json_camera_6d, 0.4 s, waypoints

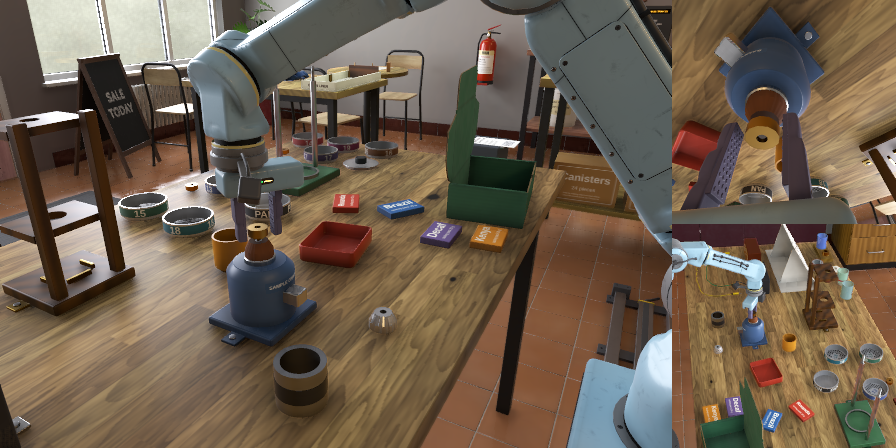R -118 9 661, 1 92 38, -88 19 -44, 36. Camera 401, -1 -92 -39
{"arm": {"position": [-0.118, 0.009, 0.661], "rotation": [0.478, 0.335, -0.812, -0.878, 0.189, -0.439], "gripper": 0.036}}

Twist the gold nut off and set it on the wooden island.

{"arm": {"position": [-0.118, 0.003, 0.676], "rotation": [-0.402, 0.353, -0.845, -0.915, -0.146, 0.375], "gripper": 0.036}}
